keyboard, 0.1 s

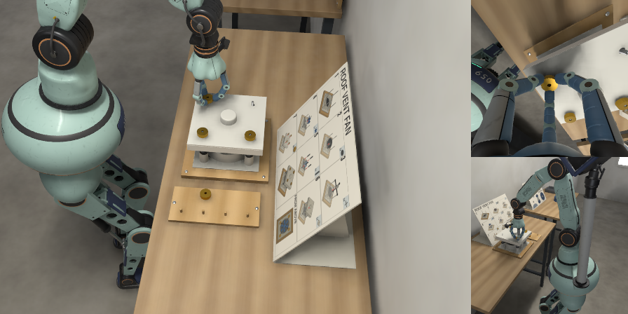R -61 937 992, 0 100 -1, 50 -1 -86, 21, tips 0 -18 146, 17 9 146, -16 9 146. Base. Camera 1071, 1 77 64, 100 -1 0

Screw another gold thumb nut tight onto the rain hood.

> s1 e13 x15
